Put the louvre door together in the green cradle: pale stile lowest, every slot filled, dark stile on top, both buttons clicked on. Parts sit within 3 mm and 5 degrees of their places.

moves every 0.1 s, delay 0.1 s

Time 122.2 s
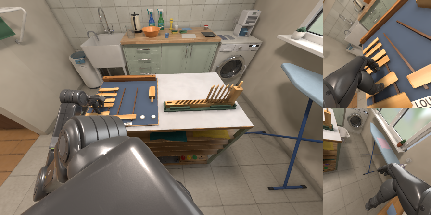C549 R631554201500600500574500567096t515488623i521606624m504606625r487607622l472604602e597561133 L401626357490599500511501401039t515480625i524426625m506426626r490460566l478461560e408609263 E548548

L499502496
hold
hold
hold
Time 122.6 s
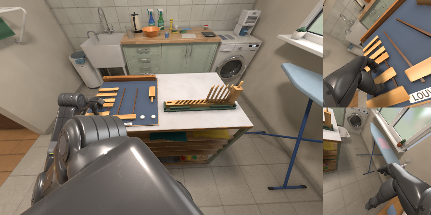C549 R631554201500600500574500567096t515488623i521606624m504606625r487607622l472604602e597561133 L401627356490599500511501401039t515480625i524426625m506426626r490460566l478461560e409609261 E548548

hold
hold
L502500501
hold
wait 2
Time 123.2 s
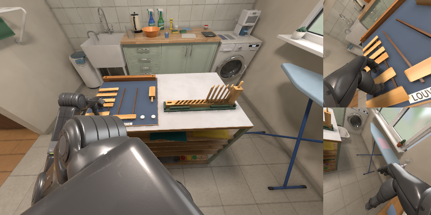C549 R631554201500600500574500567096t515488623i521606624m504606625r487607622l472604602e597561133 L401627356490599500511501401039t515480625i524426625m506426626r490460566l478461560e409609261 E548548

L501507501
L501513501500501500500
L501517501
L501514501
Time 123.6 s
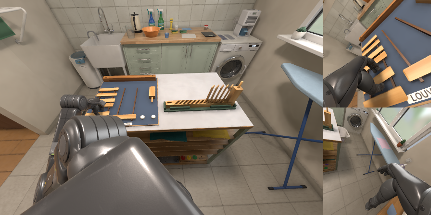C549 R631554201500600500574500567096t515488623i521606624m504606625r487607622l472604602e597561133 L402631356490599500511501401039t515480625i524426625m506426626r490460566l478461560e410611260 E548548

L501509501
hold
hold
hold
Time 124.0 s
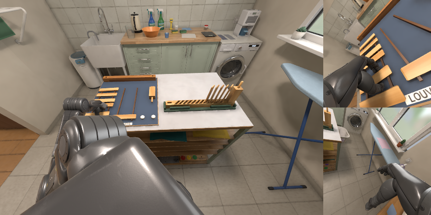C549 R631554201500600500574500567096t515488623i521606624m504606625r487607622l472604602e597561133 L402634356490599500511501401039t515480625i524426625m506426626r490460566l478461560e411611259 E548548

Lt500494500i500505500m500506500
hold
Lt500494500i500505500m500506500
Lt500495500i500506500m500506500
Lt500500499i500503500m500501499
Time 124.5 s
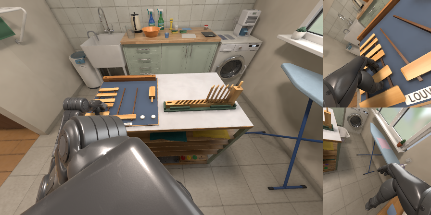C549 R631554201500600500574500567096t515488623i521606624m504606625r487607622l472604602e597561133 L402634356490599500511501401029t515476625i524431626m506432626r490460566l478461560e411611259 E548548

L500500501t500490498i499504499m500505498r500500499l501500499
Lt501481495i498507498m500508497r500500497l501500497
Lt502474492i498510497m499511496
L502495501r500500497l501500497
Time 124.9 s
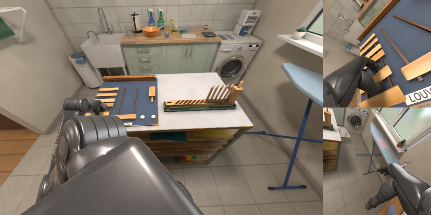C549 R631554201500600500574500567096t515488623i521606624m504606625r487607622l472604602e597561133 L402634356490599500511501401027t515474624i523432626m506432626r490460564l479461557e411611259 E548548

L503486501499500499500i499512497m499513496r500500497l501499497
L513479504498502496500t502477493m500513495
L530476508497504491500r500500497l500500498
L544477512496506487500r500500497l500500498
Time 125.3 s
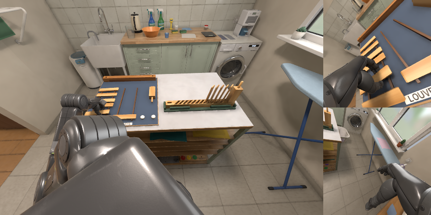C549 R631554201500600500574500567096t515488623i521606624m504606625r487607622l472604602e597561133 L407627357496600498508499400026t515474624i524433626m507432626r490460561l479460554e409610263 E548548

L550479514495507485500
L551480514494507484500r500499497l500499498
L552481515494507484500
L553483515494507484500
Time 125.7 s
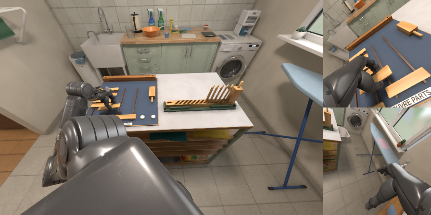C549 R631554201500600500574500567096t515488623i521606624m504606625r487607622l472604602e597561133 L428619362516598490497491400026t515474624i524433626m507432626r490459557l479460552e407609277 E548548

L553484515495507484500
L553484515495507484500r500499499l500499499
L553485515495507484500
L554486515495507484500
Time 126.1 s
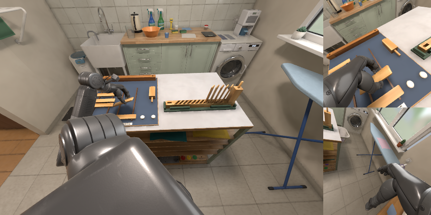C549 R631554201500600500574500567096t515488623i521606624m504606625r487607622l472604602e597561133 L450613367535592481485485402026t515474624i524433626m507432626r490458556l478459551e410610292 E548548

L554486515495507484500r499498499
L555486514495507484500
L555487514494507484500
L555488514494507484500
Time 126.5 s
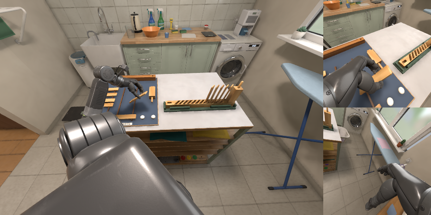C549 R631554201500600500574500567096t515488623i521606624m504606625r487607622l472604602e597561133 L472607372551580470472482406026t515474624i524433626m507432626r490457556l478459551e417610305 E548548

L555489514495507484500
L555490513495506484500
L556490512495506483500
L557491512495506483500
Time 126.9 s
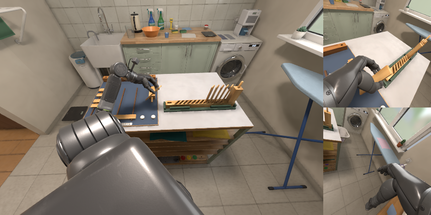C549 R631554201500600500574500567096t515488623i521606624m504606625r487607622l472604602e597561133 L494602376564565459459483410026t515474624i524433626m507432626r490457556l478459551e426611315 E548548

L557492512495507484500
L557493511495507484500
L557493510495506484500
L558495508495506484500
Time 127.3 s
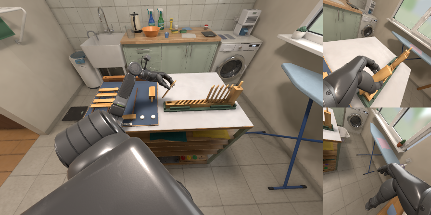C549 R631554201500600500574500567096t515488623i521606624m504606625r487607622l472604602e596561133 L517598379571546448447487416026t515474624i524433626m507433626r490457556l478459551e440612323 E548548

L559496507495506484500
L559498504495506484500
L560499502495506484500
L559502498495506484500
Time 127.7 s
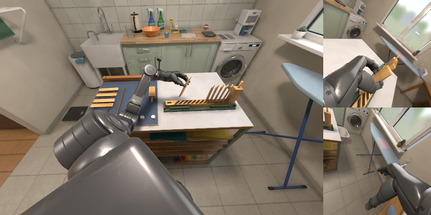C549 R631554201500600500574500567096t515488623i521606624m504606625r487607622l472604602e596561132 L540596381574526438437493422026t515474624i524433626m507433626r490457556l478459551e459614327 E548548

L557506493496506485500
L549508489496505488500
L535508488498503493500
L519506491
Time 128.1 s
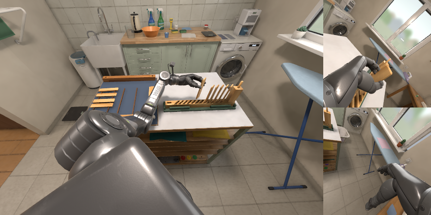C549 R631554201500600500574500567096t515488623i521606624m504606625r487607622l472604602e596561132 L559598377572511432431500427026t515474624i524433626m507433626r490457556l478459551e474615325 E548548

L507503495
L501501499500499500500
hold
hold
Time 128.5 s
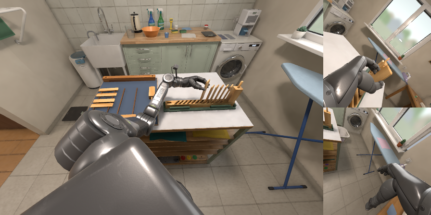C549 R631554201500600500574500567096t515488623i521606624m504606625r487607622l472604602e596561133 L561599376573511432432500427026t515474624i524433626m507433626r490457556l478459551e475616324 E548548

hold
Lt503477493
L498499500
hold
hold
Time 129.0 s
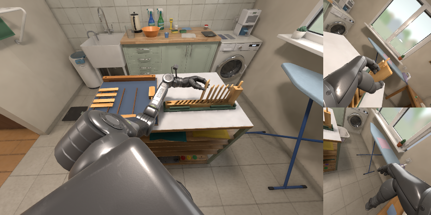C549 R631554201500600500574500567096t515488623i521606624m504606625r487607622l472604602e596561133 L561599375573511432432500427026t516474624i524433626m507433625r490457556l478459551e475616324 E548548

hold
L503500497501499500500
L507501495501498500500
L506503495
L503506498
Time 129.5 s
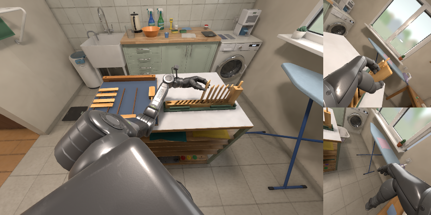C549 R631554201500600500574500567096t515488623i521606624m504606625r487607622l472604602e596561132 L563599374574511433433501426026t516474624i524433626m507433625r490457556l478459551e476617322 E548548

L500511500
L499515501
L499517501
L499515500
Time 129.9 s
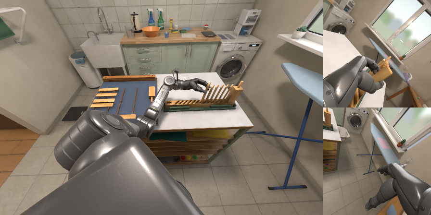C549 R631554201500600500574500567096t515488623i521606624m504606625r487607622l472604602e596561133 L563604374574511434433501426026t516474624i524433626m507433625r490457556l478459551e476618321 E548548

L499509500
hold
hold
L500501501t501482495i499509497m499509497
Lt500494499i500503499m500503499
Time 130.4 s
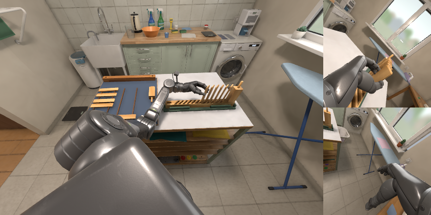C549 R631554201500600500574500567096t515488623i521606624m504606625r487607622l472604602e596561133 L563607374574511434433501426027t516474624i524432625m506433626r490457556l478459551e476618320 E548548

Lt500501500i500499500m500499500
Lt500501500i500499500
Lt500501500i500498500m500498500
Lt500502500i500498500m500498500
Lt499505500i500495500m500495500r500501501l500501501
L498499501i499496500r500501502
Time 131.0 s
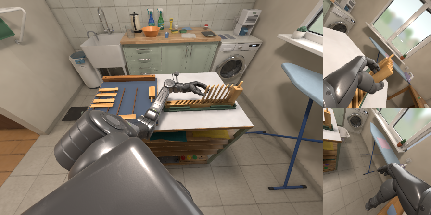C549 R631554201500600500574500567096t515488623i521606624m504606625r487607622l472604602e596561133 L563608374574511434433501426034t516478625i524429626m507429626r490457556l478459551e476618320 E548548

L493498506t499502500r500502506l500501504
L486497512r500501504
L477496521r501503504l501501506
L471497526r500501505
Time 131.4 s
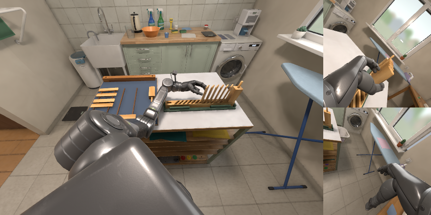C549 R631554201500600500574500567096t515488623i521606624m504606625r487607622l472604602e596561133 L558607378574511434433501426039t515480625i524426626m507426626r490459561l478460555e474616323 E548548

L471498525l501501504
L476499521r500499503
L486499512
L495499505501500500500
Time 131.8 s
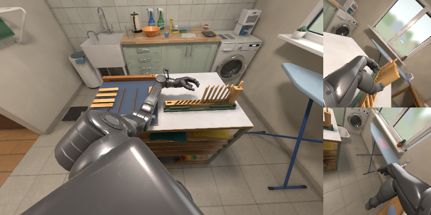C549 R631554201500600500574500567096t515488623i521606624m504606625r487607622l472604602e596561132 L549607386574511434433501426039t515480625i524426626m507426626r490460565l479461559e471612328 E548548

hold
L500499500
hold
hold
B501500501
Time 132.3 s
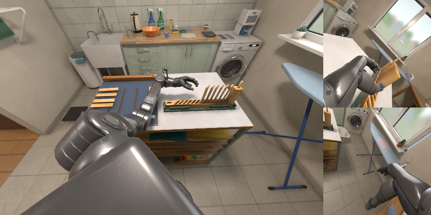C549 R631554201500600500574500567096t515488623i521606624m504606625r487607622l472604602e596561132 L549607386574512434433502426039t515480625i524426626m507426626r490460566l479461559e471612328 E548548

B508503509
B521507523
B535512538
B546517550
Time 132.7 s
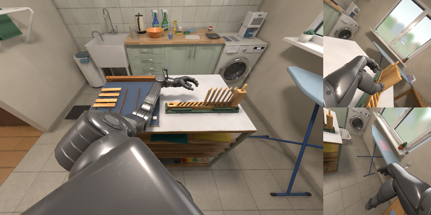C548 R632554202500600501574499567096t515488623i521606624m504606625r487607622l472604602e598561135 L550606387574512434433502426039t515480625i524426626m507426626r490460566l479461559e473612331 E548548

L503504506499500500500 B551519555
B550518554
B543516547
B531512535
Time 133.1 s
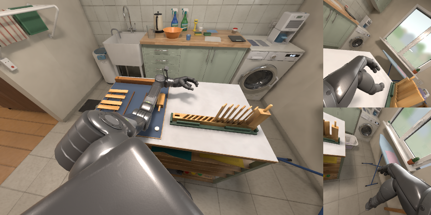C549 R631555201499600500574501567096t515488623i521606624m504606625r487607622l472604602e595561131 L548607386574511434433501426039t515480625i524426626m507426626r490460566l479461559e469612327 E548548

B516506519
hold
hold
hold
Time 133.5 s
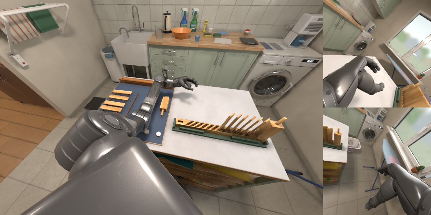C549 R630554200500600500574500567096t515488623i521606624m504606625r487607622l472604602e596562132 L549606386574511434433502426039t515480625i524426626m507426626r490460566l479461559e470613327 E548548

hold
hold
hold
hold
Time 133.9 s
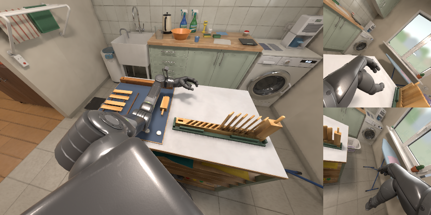C549 R631554201500600500574500567096t515488623i521606624m504606625r487607622l472604602e596561132 L549607386574511434433501426039t515480625i524426626m507426626r490460566l479461559e471613328 E548548

hold
hold
E493500
E475500
